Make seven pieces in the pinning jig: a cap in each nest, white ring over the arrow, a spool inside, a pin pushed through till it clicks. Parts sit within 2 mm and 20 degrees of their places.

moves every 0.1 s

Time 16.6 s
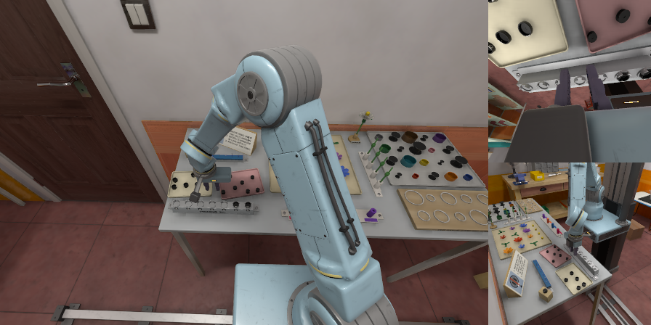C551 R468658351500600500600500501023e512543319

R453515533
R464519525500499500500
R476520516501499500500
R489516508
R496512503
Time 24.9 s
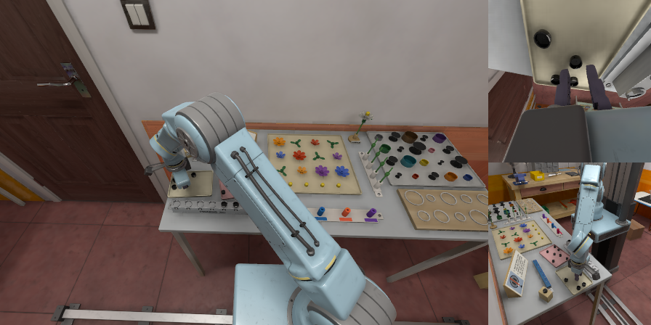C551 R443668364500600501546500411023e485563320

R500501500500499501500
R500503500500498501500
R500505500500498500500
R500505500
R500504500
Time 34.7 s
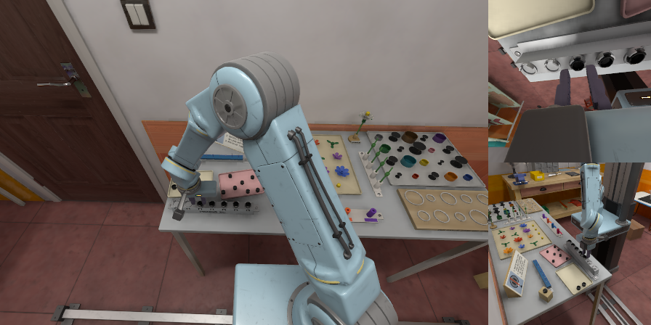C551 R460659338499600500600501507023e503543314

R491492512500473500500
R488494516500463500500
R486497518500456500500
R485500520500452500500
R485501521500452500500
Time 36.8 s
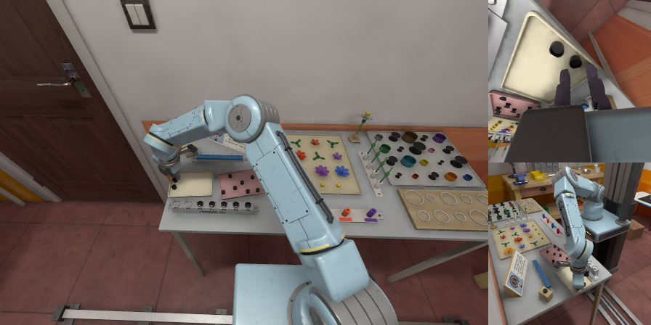C551 R437668368500600500417500556023e504578343

R500502499500501500500
R500504499501502500500
R500505500
R500505500
R500504500
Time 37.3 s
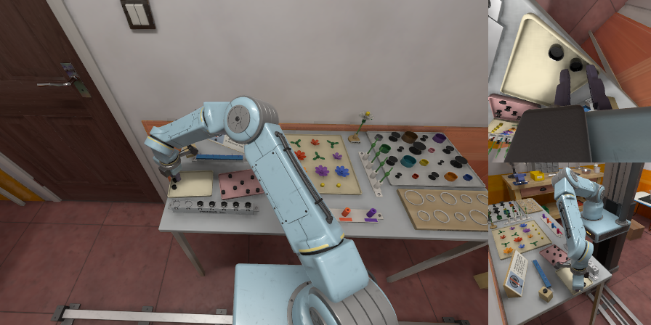C551 R437670368500600501418500558023e504579343

R500503500500500501494
hold
hold
hold
hold
R500496500
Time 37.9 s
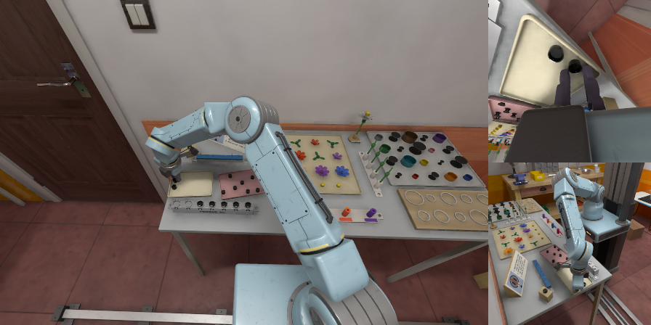C551 R437670368499600501418499558018e504579343

R500491499500501500500
R501484498500505500500
R502479496500510500500
R504477492500519500500
R505478488499529500500
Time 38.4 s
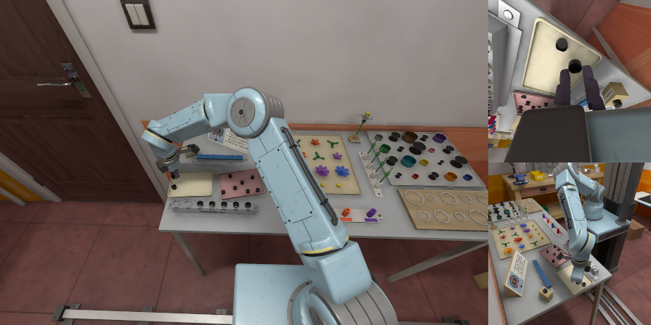C551 R438662366499600501429499571018e506572340

R507482485499537500500e505479490
R508488482500542499500
R508495480500545499500e495476481
R507498480500546500500e493477479
R508499480500547500500
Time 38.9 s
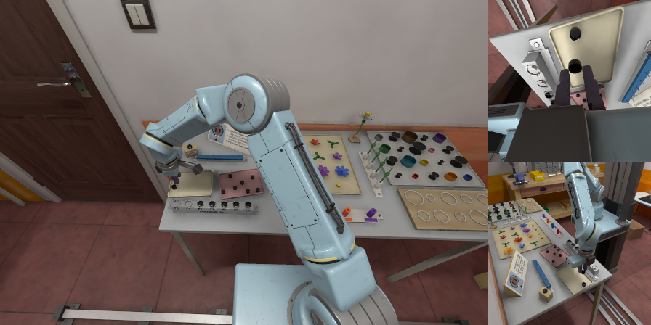C551 R442656356500600501499499600018e505559332

R509500481499548500500
R509500480500548500500
R509500480500547500500
R509500480500548500500
R509500481500548500500
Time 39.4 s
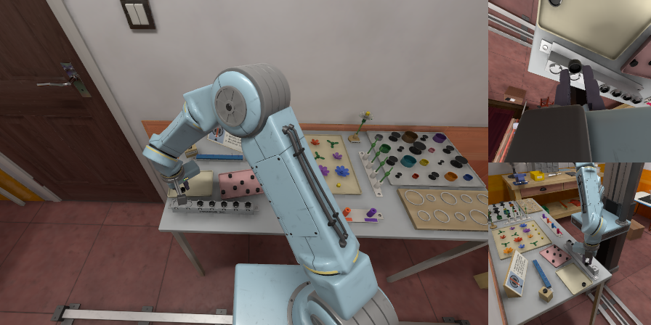C551 R448656344499600501583500555018e502550321

R508500481499545500500
R507500483499541500500
R506502488500531499500
R504504491500521500500
R502505495500512500500
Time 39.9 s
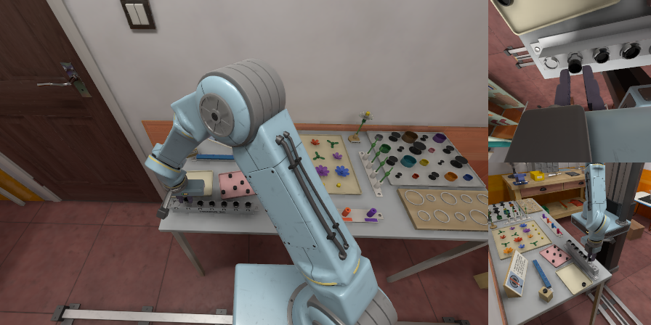C551 R451657337499600501600501498018e499545312

R500504498
hold
hold
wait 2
R501501500
R501502500
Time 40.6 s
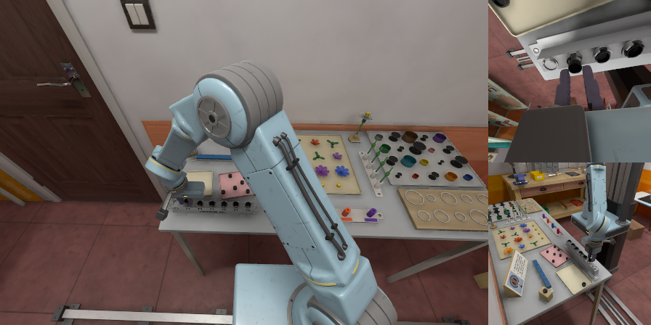C551 R451658337500600501600500497018e498545312

R501503500
R500504500499501500500
R500505500
R500506500500500500500
R500505500
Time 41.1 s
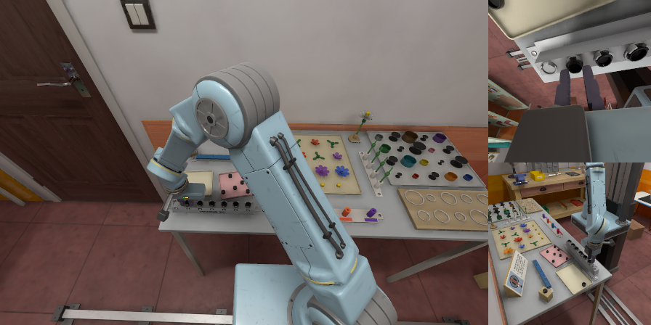C551 R451661337500600500600500497018e497546313

R500504500500500500505
R500502500500500500500
hold
hold
hold
R500499500
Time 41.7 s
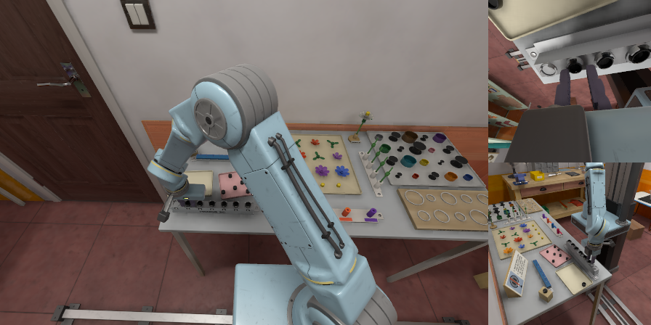C551 R451661337500600500600500497023e496547313

R499497501
R498494502500497500500
R497492503500493500500
R495491506500484500500
R492491510500474500500
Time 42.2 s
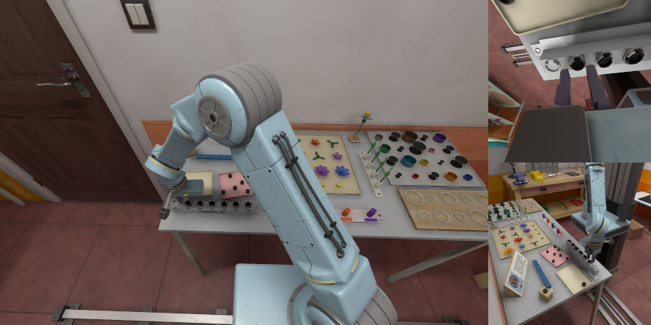C551 R450658338500600500600500510023e498546314

R490495515500465500500
R488498518500458500500
R487500520500454500500
R487500520500452500500e507518524
R487502520500452501500
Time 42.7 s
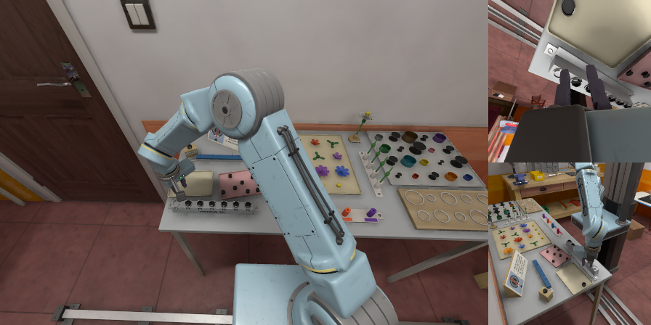C551 R443657348500600500564499577023e501554324

R488505519500454501500
R488511518500456500500
R489516516500462500500
R492519511500471500500
R495518507501481501500
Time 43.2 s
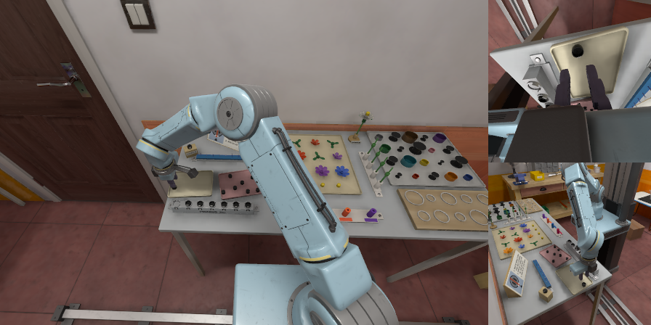C551 R437663357500600500494500600023e500566334

R498515504501491501500
R500510502500497500500
R500505500
R500502500500500500500
R500500500
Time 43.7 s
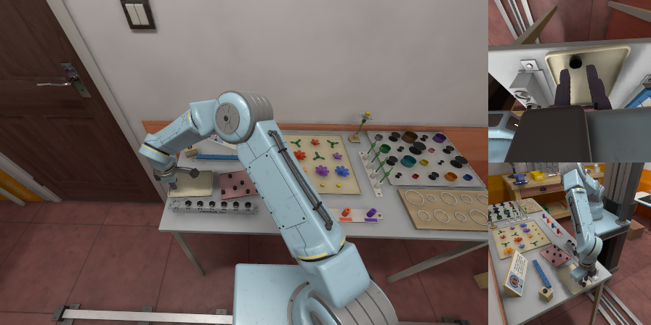C551 R437668358500600500486500599023e499570336

hold
hold
R500502499500501500500
R500504499
R500505500500501500500
R500504500
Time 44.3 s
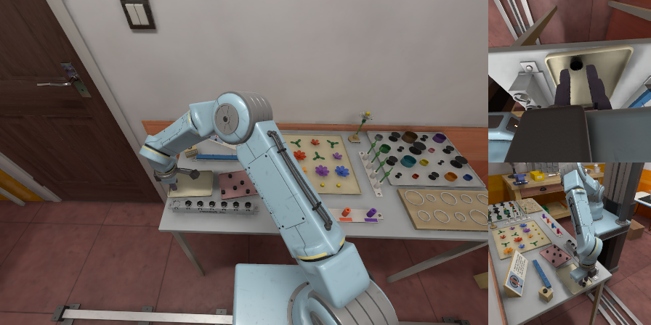C551 R437669358500600500487500599023e499570336

R500504500
R500503500500500500494
hold
hold
hold
hold
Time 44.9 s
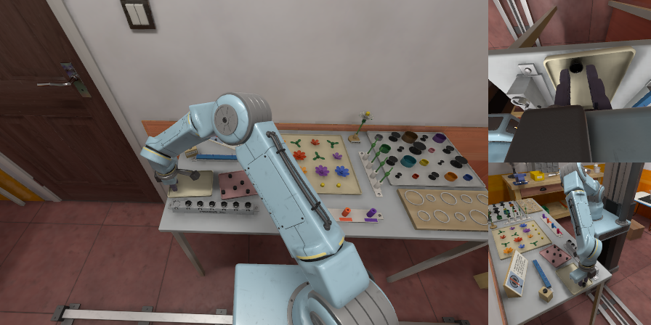C551 R437670358500600500487500599023e498571336

hold
hold
hold
hold
R500495500
R500489499500501500500
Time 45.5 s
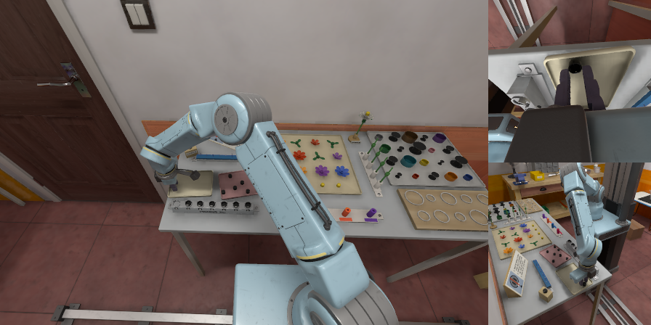C551 R437670357500600500487500599018e499570336

R500482497500507500500
R501477495500514500500
R502476490500525500500
R503478485500536500500
R503485481500544500500e493475475
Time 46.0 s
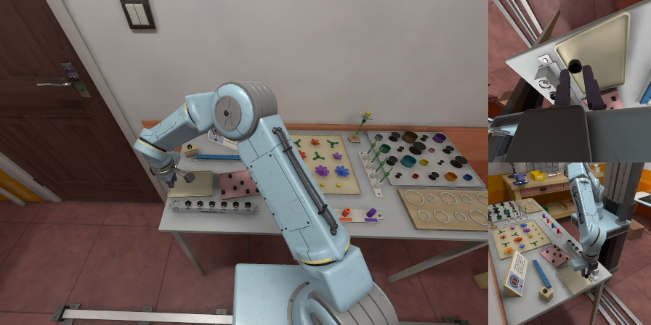C551 R437658353500600501524499597018e500560329

R504491480500548500500
R504496480500549500500
R505499481500549500500
R504500480499549500500
R504500480499546500500
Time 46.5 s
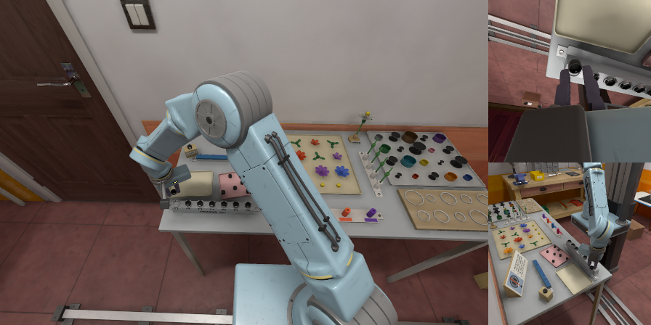C551 R440656342499600501592500540018e495551316

R503502485500538499500
R502504489500527499500
R501505494500515500500
R501504498500506500500
hold
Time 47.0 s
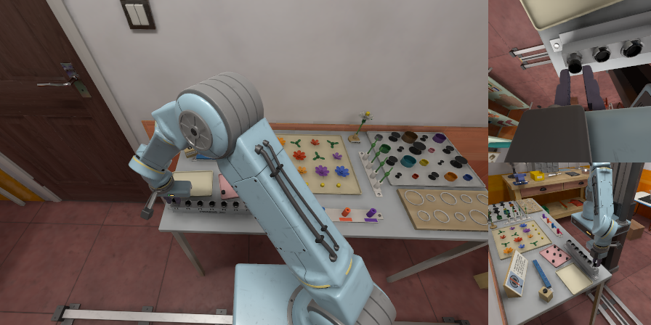C551 R441658337500600501600500497018e491549310

R500501500
hold
hold
R500501500
R500502500
R500503499
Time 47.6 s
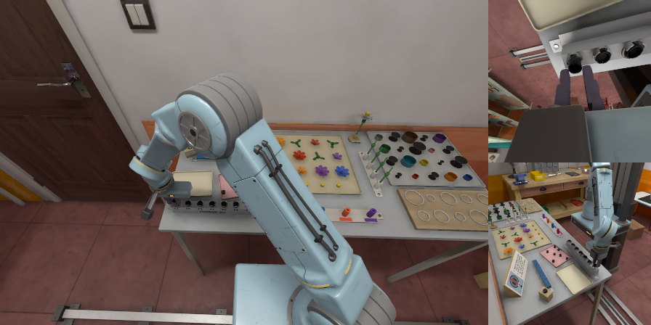C551 R441659337500600501600500497018e491549310

R500504499
R500505500
R500506500
R500505500
R500503500500500500505
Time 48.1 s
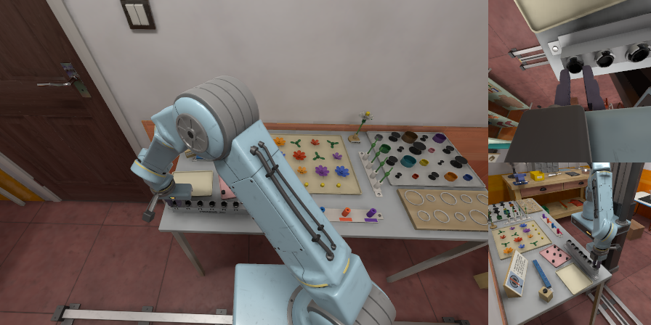C551 R441661337500600501600500497018e490550311

hold
R500501500
hold
hold
R500499500
R500497500500499500500
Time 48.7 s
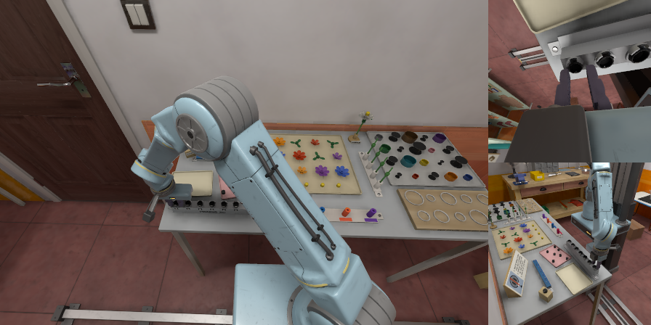C551 R441661337500600501600500497023e490551311

R505493502500497500500
R512491504500493500495
R527490508500486500500
R542491511500478500500
R556495515499471500500
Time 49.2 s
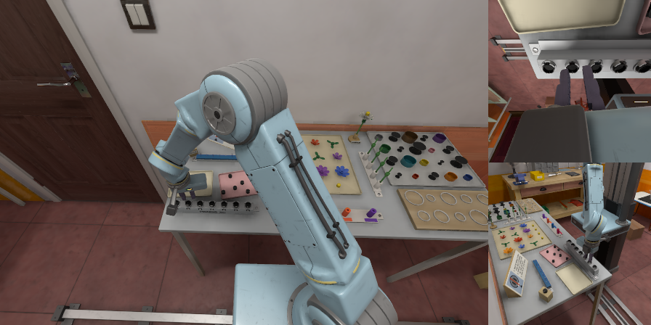C551 R455657341500600501597500524018e499545313

R564499517499467500500
R568501518500465500500
R568502518500465500500
R564508517500466500500
R558514516500469500500
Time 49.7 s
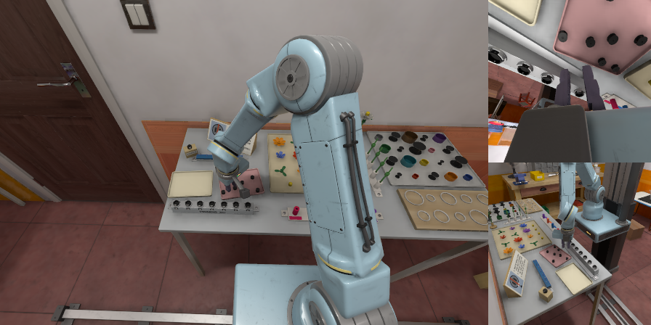C551 R491659350500600500563500577018e525540322

R546518512500476500500
R531520508500484500500e519511516
R516517504501491500500e507510512
R506512501
hold
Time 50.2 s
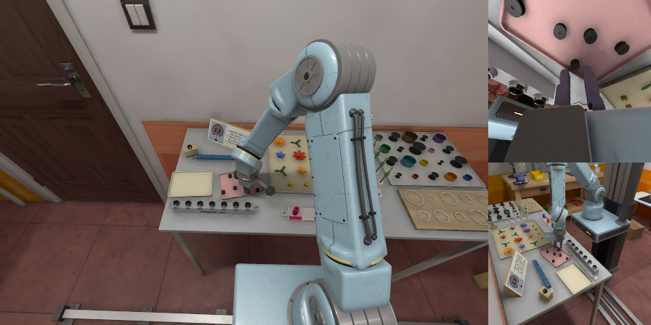C551 R503668353499600501545500589018e534545330

R500502500
hold
hold
R499501500499500499500
R499503500
R499505500
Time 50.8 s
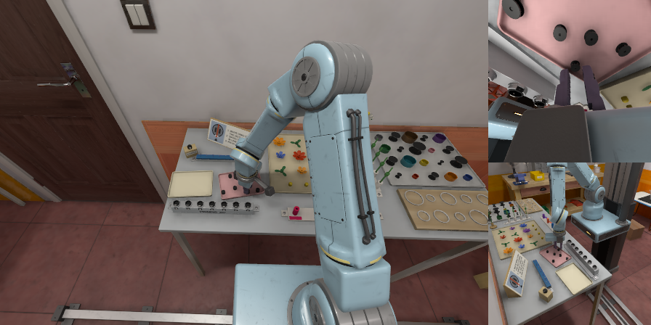C551 R502668353500600500545500589018e533546330

R500505500
R500504501
R500503501500500500495
hold
hold
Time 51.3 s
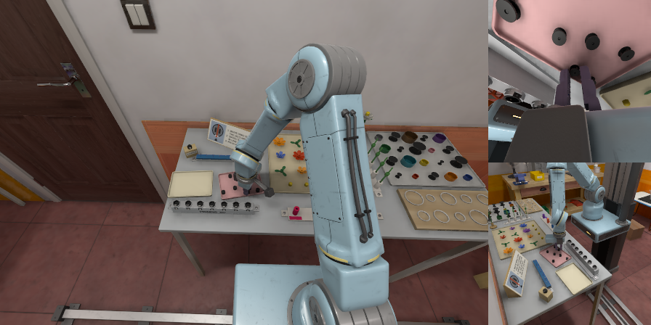C551 R502670353500600500545500589014e532547332

R501500500500500500497
hold
R500500500
R500499500500500500496
R500495500500500500508
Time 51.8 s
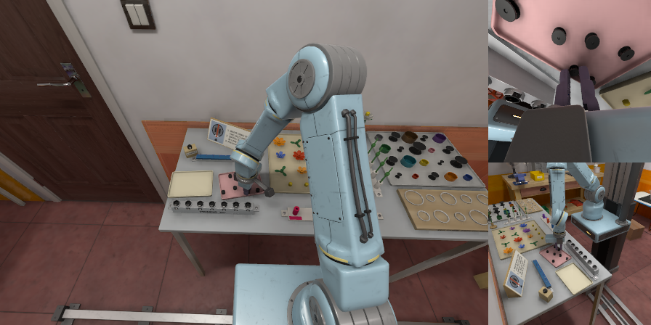C551 R503670353500600500545500589013e532547331

R500490499500501500500
R500484497500504500500
R499479495500510500500
R499477490500520500500
R499478484500530500500
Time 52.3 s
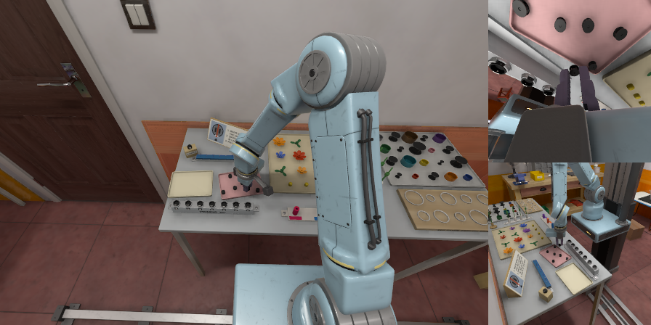C551 R502661351500600500560500580013e534540325

R499482479500539500500
R499488477500544500500
R498495478500543500500
R498499479500540500500
R499503485500530500500
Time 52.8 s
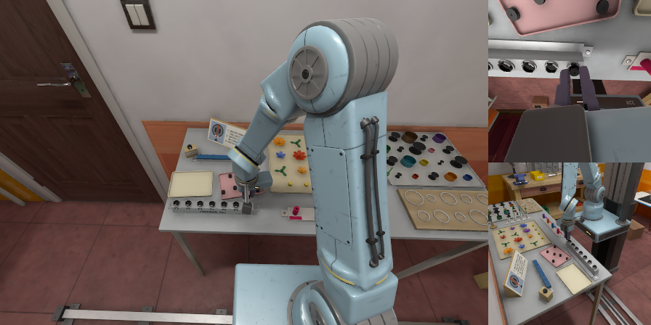C551 R502656339500600501599500516013e527532312

R500504490500520500500
R500505495500510500500
R500504498500503500500
hold
hold
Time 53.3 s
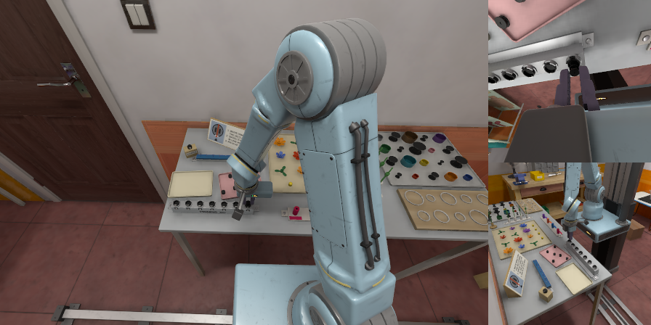C551 R502658336500600501600500497013e524532311

R500500500500500500500
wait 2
R500500501
R500501501501500501500
R500503501
R500504500
R500505500
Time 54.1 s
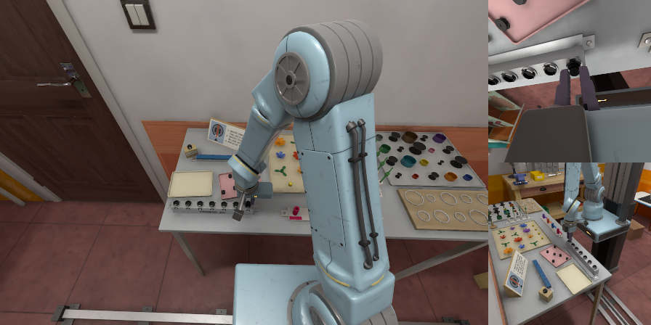C551 R502659337499600501600501497013e523533312

R500506500501500500500
R500505500
R500504499500500500510
R500502500500500500505
hold
